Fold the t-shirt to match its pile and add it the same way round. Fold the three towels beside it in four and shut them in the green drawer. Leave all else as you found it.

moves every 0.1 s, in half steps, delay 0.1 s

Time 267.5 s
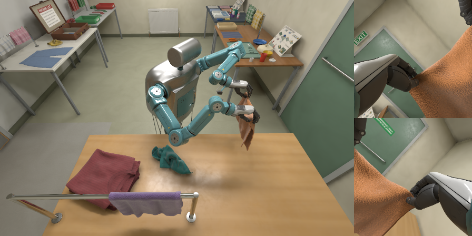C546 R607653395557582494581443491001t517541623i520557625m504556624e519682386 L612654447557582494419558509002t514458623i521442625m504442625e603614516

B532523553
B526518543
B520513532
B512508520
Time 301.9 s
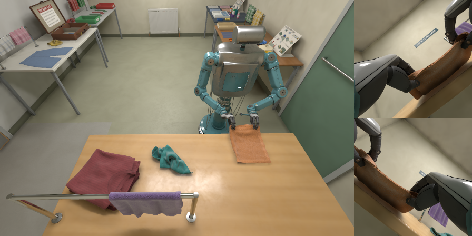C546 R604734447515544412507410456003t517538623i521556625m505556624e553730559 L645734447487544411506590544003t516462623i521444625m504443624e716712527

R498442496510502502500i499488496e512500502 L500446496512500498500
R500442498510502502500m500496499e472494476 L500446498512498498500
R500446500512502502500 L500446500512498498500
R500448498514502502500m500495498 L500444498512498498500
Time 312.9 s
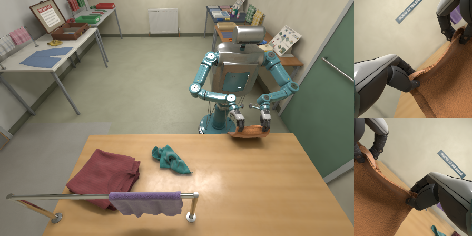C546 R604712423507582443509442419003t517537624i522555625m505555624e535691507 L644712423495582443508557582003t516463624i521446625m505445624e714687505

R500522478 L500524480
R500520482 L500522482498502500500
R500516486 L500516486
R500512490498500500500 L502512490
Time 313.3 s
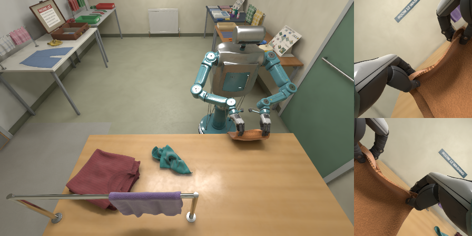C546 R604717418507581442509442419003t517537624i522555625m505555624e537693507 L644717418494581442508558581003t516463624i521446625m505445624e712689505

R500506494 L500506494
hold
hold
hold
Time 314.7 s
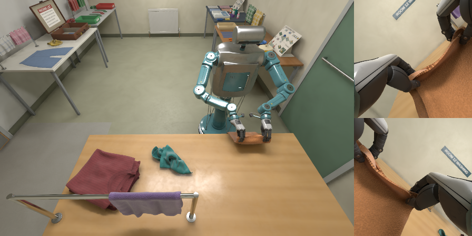C546 R604721409507582443509443419003t517537624i522555625m505555624e543693504 L645721409495582443508557582003t516463624i521446625m505445624e707688502

R500506476502500500500 L500506478502500500500
R500508480 L500506482
R500502486 L500502486
R498500494
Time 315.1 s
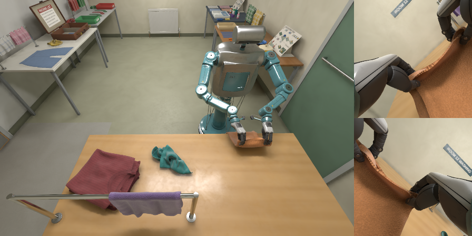C546 R604723403507583444509444418003t517537624i522555625m505555624e547691502 L645723405495583444508556583003t516463624i521446625m505445624e703687501

R500500498
hold
hold
hold
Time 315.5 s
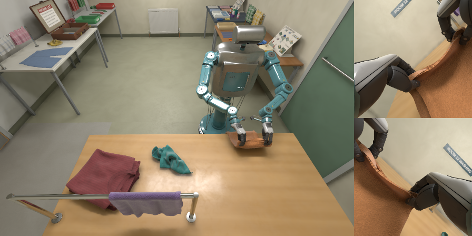C546 R604723403507583444509444418003t517537624i522555625m505555624e547691502 L645723404495583444508556582003t516463624i521446625m505445624e702687501

hold
hold
hold
R500498506 L502500506
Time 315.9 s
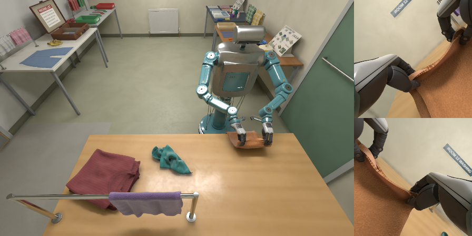C546 R604723403507583444509444418003t517537624i522555625m505555624e547691502 L645723404495583444508556582003t516463624i521446625m505445624e702687501

R500496514 L502498512
R500496522 L500496518
R498496528 L498494524498500500500
R498496532500500502500 L500494530
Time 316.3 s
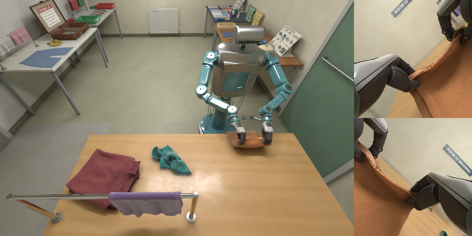C546 R604722406507583444509444418003t517537624i522555625m505555624e544692503 L645722407495583444508556582003t516463624i521446625m505445624e705688502

R500496534498500502500 L502496532498500500500
R500498536496500500500 L500500534496502502500
R500500536494500500500e478510514 L500500534494500502500e522508512
R500500536494500500500 L500500536494500500500
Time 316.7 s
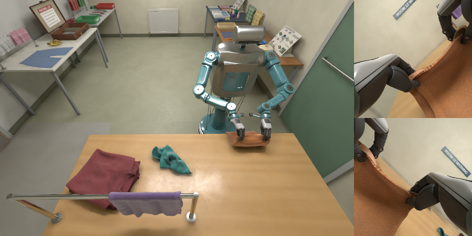C546 R604721413506582443509442419003t517537624i522555625m505555624e541694506 L645721413494581442508558581003t516463624i521446625m505445624e709690504

R500500536492500498500 L500502538492500500500
R500502538492500498500 L500502538492500500500
R500502538490500500500 L500502536490500502500
R500504536490500500500 L500504536490500502500
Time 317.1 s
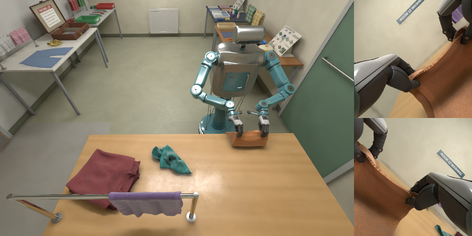C546 R604721422507578438509437423003t517537624i522555625m505555624e536698511 L645721422494577437507563577003t516463624i521446625m505445624e714694508

R500508536492500500500 L500508536492500500500
R500510536492500498500 L500512536492500500500
R500514534490500498500e488516520 L500516534490500500500e510516516
R500518532490500500500 L500518534490500502500
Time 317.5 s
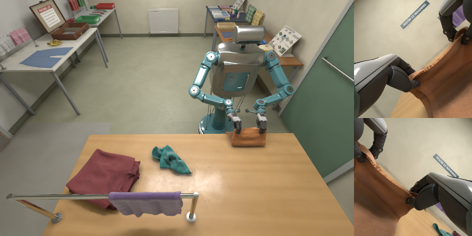C546 R604722428507574433508433427003t517538624i522555625m505555624e534701515 L645723428493573432507568573003t516463624i521445625m505445624e715697512

R500520532490500500500 L500518532490500502500
R500520532490500500500 L500522532492500500500
R500522530492500500500 L500522530492500500500
R500526528492500498500 L500524528490500502500
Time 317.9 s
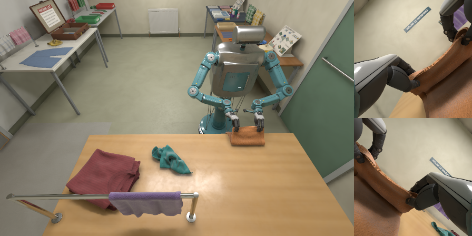C546 R604726435508568427508427432003t517538624i522555625m505555624e532705520 L645727435493568427507573568003t516463624i521445625m505445624e717701516

R500528526490500498500 L500528526490500500500
R500528526490500500500 L500530524490500500500
R500528524490500500500 L500528524490500502500e498514514
R500530524490498498500 L500528522490500502500
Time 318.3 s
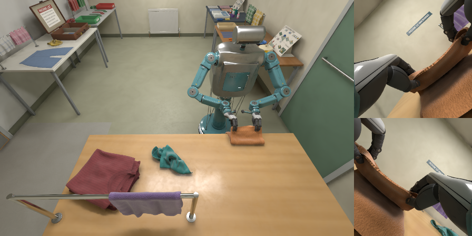C546 R604732442508563422507422438002t517538624i522555625m505555624e532710526 L644733442492562422506578562003t516463624i521445625m505445624e717707521

R500530524490498498500 L500530520490502500500
R498528522490498500500e502510512 L500528516490502500500
R500524518490498500500 L502526514490502502500
R498520512492500500500 L500520510492500502500
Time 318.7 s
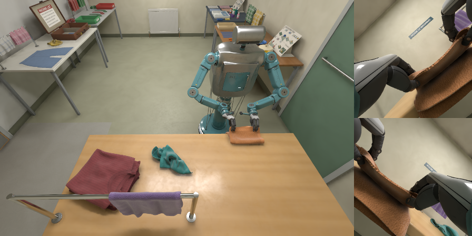C546 R604738446510556418508417444002t517538624i522555625m505556624e533713529 L644739446491556418506583556003t516463624i521445625m505444624e716710524

R500516512494500498500 L500514508494500500500
L500508504
hold
hold
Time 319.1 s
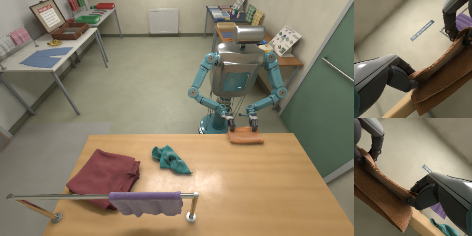C546 R604741448511553416507415447002t517538624i522555625m505556624e533714531 L644741447490553416506585552003t516462624i521445625m505444624e715711525

hold
R500500500
hold
hold
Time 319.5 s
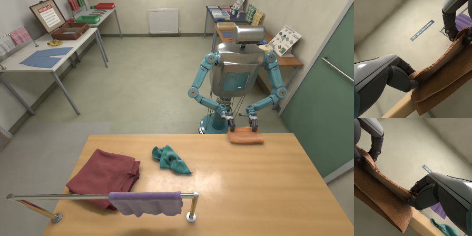C546 R604741448511553416507415447002t517538624i522555625m505556624e533714531 L644741447490553416506585553003t516462624i521445625m505444624e715711525

hold
R500502502 L500500502
R500502502498500500500 L500502504498500500500
R500502504496500500500 L500502506496500500500
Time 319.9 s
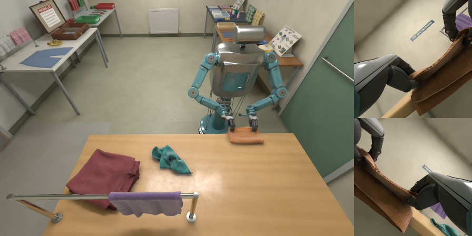C546 R604741448511553416507415447002t517538624i522555625m505556624e533714531 L644741447490553416506585553003t516462624i521445625m505444624e715711525

R500504506496500500500 L500502506
R500504506496500500500 L500502506498500500500
L500502506498500500500
R502502502498500500500 L500502504498500500500
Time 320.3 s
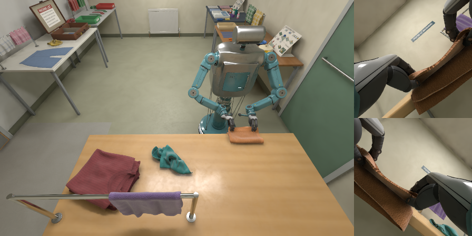C546 R604742449511551414507414450002t517538624i522555625m505556624e534715531 L644741448490551414506586550003t516462624i521445625m505444624e715712526

hold
hold
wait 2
R500498500t500516494i498488495m500496498 Lt501482493i499512495m500505498
R498498500t500509497i499494498m500499500 Lt500489496i499506497m500502499
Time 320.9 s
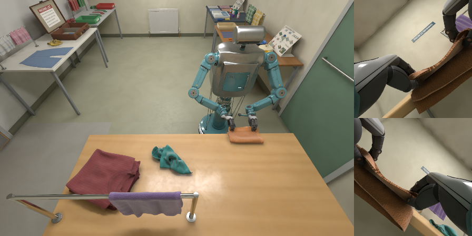C546 R604742449511550414507413450002t517538624i522555625m505556624e534715531 L644742449490550414506586550003t516462624i521445625m505444624e714712526

R498498500t499499500i499502500m499504501 L500498502t499500499i499497499m499496500
R500498500500498498500t499496501i500504500 L500498504500502502500t499503501i499496500m499496501
R500496502t499489501i500510500m500510501 L502498506t499510500i500491500m499491500
Rt499494501i500505500m500503500 L500498508t499507501i500494501m500496501
